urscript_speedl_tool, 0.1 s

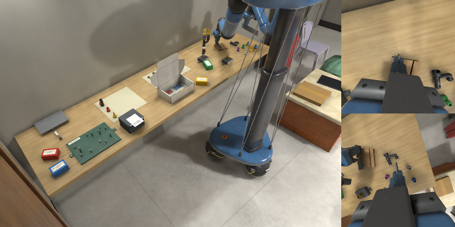R 592 974 2032, -13 97 22, 88 1 48, 2. L 364 1119 2045, -10 94 32, 96 0 30, 2. Base. Camera 2049, -3 70 71, 100 4 0

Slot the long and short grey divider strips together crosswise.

speedl(in_tool([0.000, 0.000, 0.000, 0.00, 0.00, 0.00]), a=5) # right
rq_move(254) # right
speedl(in_tool([0.034, 0.000, -0.091, 0.00, 0.00, 0.00]), a=5) # left
rq_move(255) # left
set_base([0.000, 0.000, 0.00])
